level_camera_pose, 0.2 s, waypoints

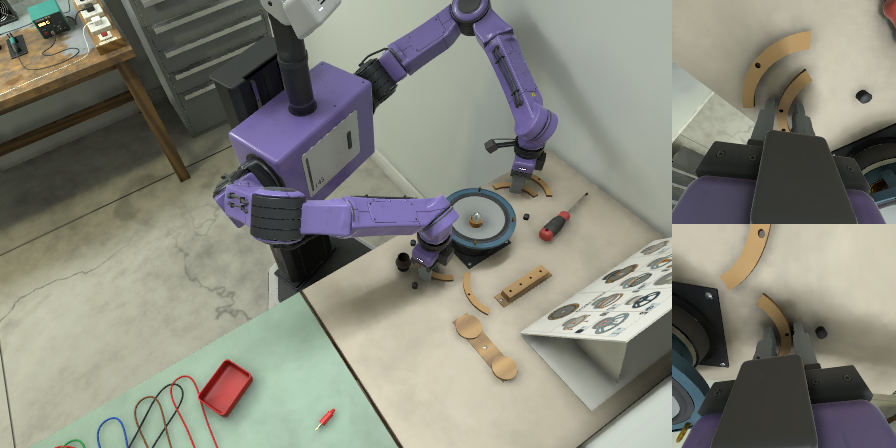R 122 985 577, 0 100 -1, -63 -1 -78, 28. L 381 986 826, 0 100 0, -36 0 -93, 28. Base. Camera 1000, -8 80 59, 99 10 0
R531746394500600499437499422028 L595746457500600500464500407028 B500500500

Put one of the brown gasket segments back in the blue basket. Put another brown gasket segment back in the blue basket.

R531746394501600500438501421012 L595747457500600499463499407012
